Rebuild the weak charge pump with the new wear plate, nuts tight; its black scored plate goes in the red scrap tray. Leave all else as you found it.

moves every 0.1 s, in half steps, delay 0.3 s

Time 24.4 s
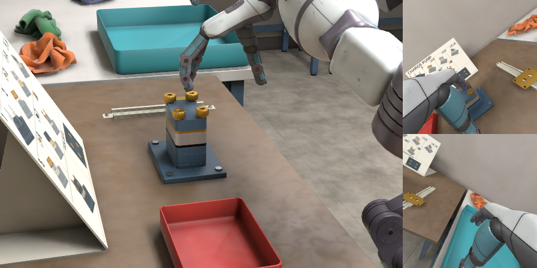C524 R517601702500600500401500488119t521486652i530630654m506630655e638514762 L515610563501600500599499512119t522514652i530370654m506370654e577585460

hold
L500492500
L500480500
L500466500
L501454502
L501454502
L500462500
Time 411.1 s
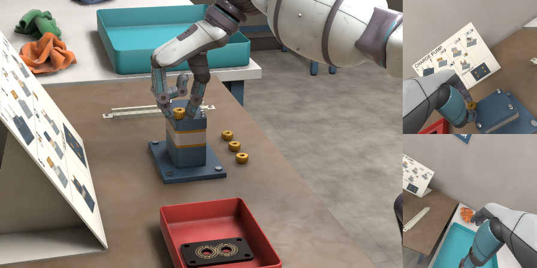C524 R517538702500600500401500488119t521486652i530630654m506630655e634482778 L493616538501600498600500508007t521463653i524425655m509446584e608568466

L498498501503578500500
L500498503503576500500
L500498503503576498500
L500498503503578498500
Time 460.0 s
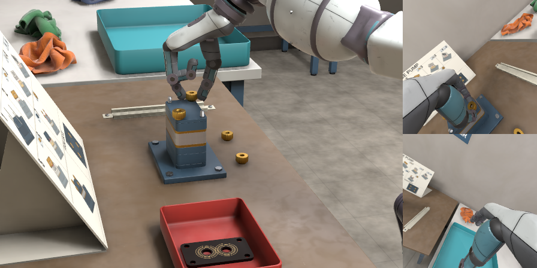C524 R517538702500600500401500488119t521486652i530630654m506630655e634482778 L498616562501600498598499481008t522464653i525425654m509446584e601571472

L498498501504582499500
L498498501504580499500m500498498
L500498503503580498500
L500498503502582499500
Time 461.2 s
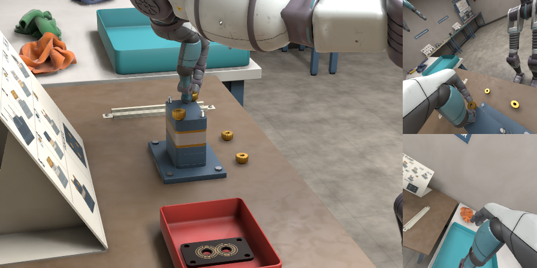C524 R517539702500600500401500488119t521486652i530630654m506630655e633481778 L499616563498600501456500410009t522464653i524424655m509444579e579560486

Lt499500500i499499500
Lt499502500i499498500
L500500500t499503500i499497500
Li500498500
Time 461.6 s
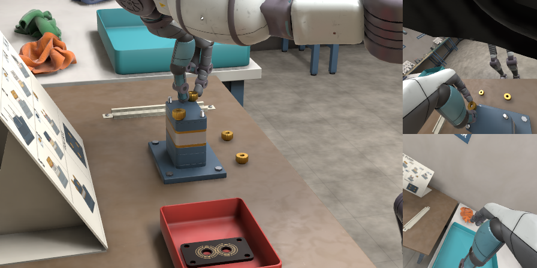C524 R517538702500600500401500488119t521486652i530630654m506630655e633482778 L499616563500600500441500419012t522466653i525422655m509444579e575559490

Lt500501500i500497500m500501505
L500500500500482500500t500499500i499498500m500502509e512498483
L499500498500460500500i499498500m500502509
L499500496501440502500m500500507
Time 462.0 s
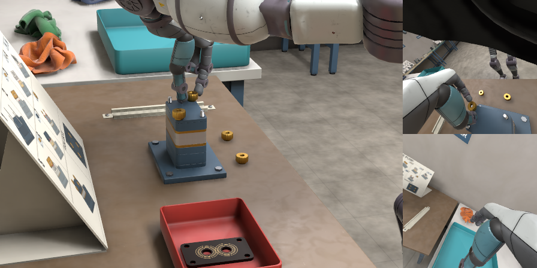C524 R517539702500600500401500488119t521486652i530630654m506630655e634482778 L499616564500600500441500419016t521468653i524419655m509445580e575559490

L499500496501430502500m500499505
L500500497501426502500m500500503e558506445
L499500498501426502500m500500502
L499500498501426502500
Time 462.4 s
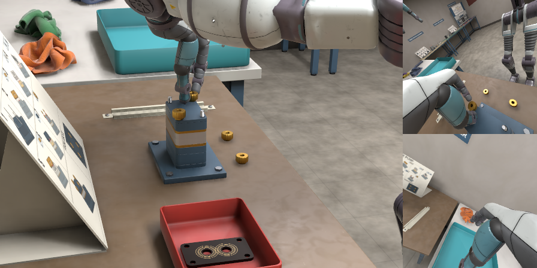C524 R517539702500600500401500488119t521486652i530630654m506630655e634482778 L498616563500600499474499403015t521467653i523417655m509446590e582560482

L500500497502426503500m500500501
L500498497502426503500
L499498496502424503500e542492463
L500500497501424502500
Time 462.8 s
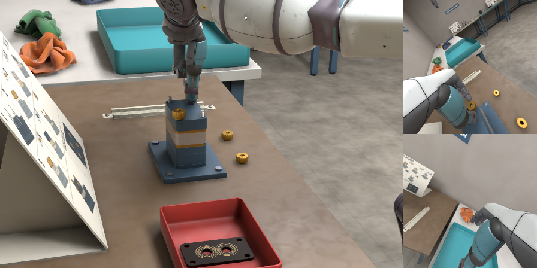C524 R517539702500600499401500488119t521486652i530630654m506630655e634482778 L498616563501600499526498404015t521467653i523417655m509446592e593560473

L502500499501426502500
L502500499501426504500
L502500499501426504500
L500498497500426503500
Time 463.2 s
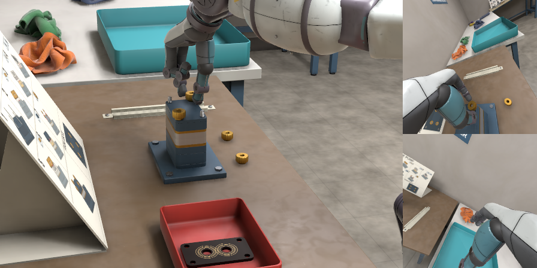C524 R517538702500600500401500488119t521486652i530630654m506630655e634482778 L498616562502600499567498426015t521467653i523417655m509446592e598559468

L500498497498426501500
L502500499498426501500
L501500502498424501500
L503502500498424501500e472536545
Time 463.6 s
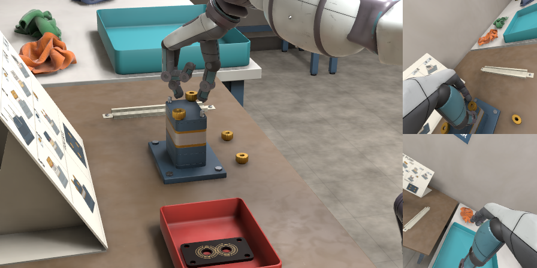C524 R517538702500600500401500488119t521486652i530630654m506630655e634482778 L498616562501600500597499475015t521467653i523417655m509446592e601566469

L503500500497426502500t500499500i500501500
L503500500496426501500t500496500i500505500
L501500502497426500500t500495500
L501500502497430500500t500499500i500505500e457530566
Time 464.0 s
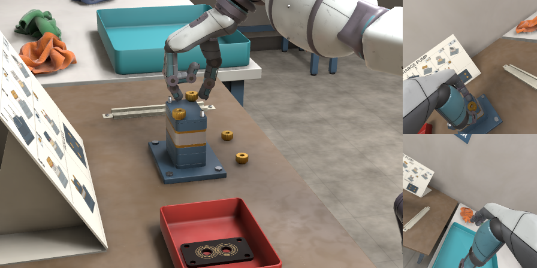C524 R517538702500600500401500488119t521486652i530630654m506630655e634482778 L499616561500600501596499528015t521467653i523417655m509446592e597573477

L501500502497438500500t501501500i501506500
L500500500496458498500
Lt501499500i500501500
L500502500497510500500t501492498i501506498m500500499
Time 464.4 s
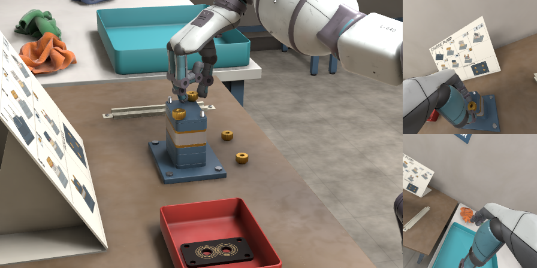C524 R517538702500600500401500488119t521486652i530630654m506630655e634482778 L499616562500600502575499566011t520466653i523422655m509446592e591579487

L500502500498532501500t502486497i502511496m500500496
L499500498500554500500t502482495i503516494e527470446
L497500500500574500500m500500496
L497500500500586500500i502516495m500500496
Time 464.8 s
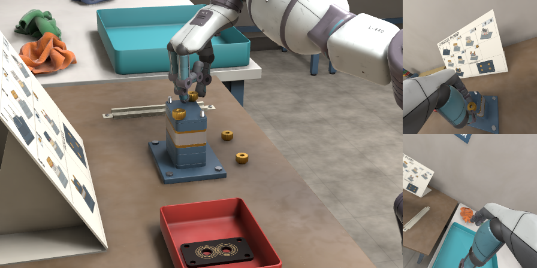C524 R517539702500600500401500488119t521486652i530630654m506630655e634482778 L499616562500600500574500568009t521465653i524425655m509446591e589580490

L497500500503588500500m500500496e546456429
L497498500503588500500t501484496m500500496
L497500500503588500500
L497500500504586499500m500500496
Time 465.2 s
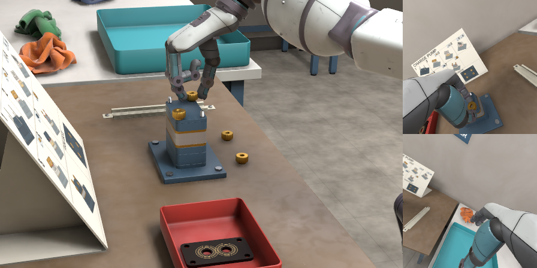C524 R517538702500600500401500488119t521486652i530630654m506630655e634482778 L499616562501600498598500518008t521464653i524425655m509446586e597572476

L498500501504584499500e510454467
L498500501504582499500
L498500501503580498500m500499498e487454487
L498500501503576498500
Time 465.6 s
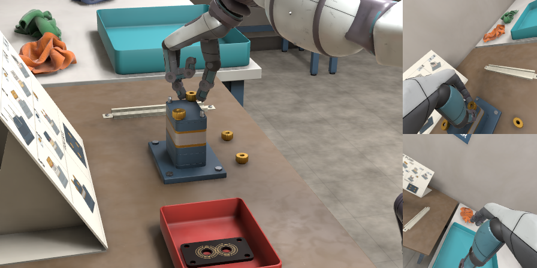C524 R517538702500600500401500488119t521486652i530630654m506630655e634482778 L498616562500600498591499458008t522464653i524425655m509446581e601563468

L498498501502576499500
L500500503502578499500
L500500503503582498500t498485496m500499499
L500500503502586496500
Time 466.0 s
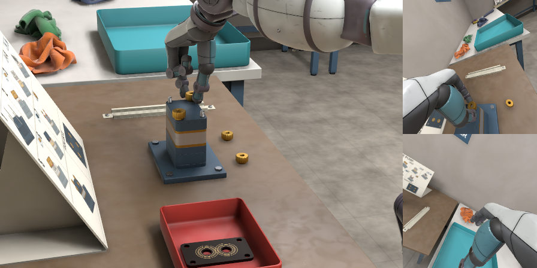C524 R517539702500600500401500488119t521486652i530630654m506630655e633482778 L498616562499600499555499417008t523463653i524424655m509445579e597556467

L501500504500588497500t495485495e438500553
L505500506499584498500t497490497i502512496
L508498504498572497500t501498499i500503499
L507498502498554497500t503501500i500499500
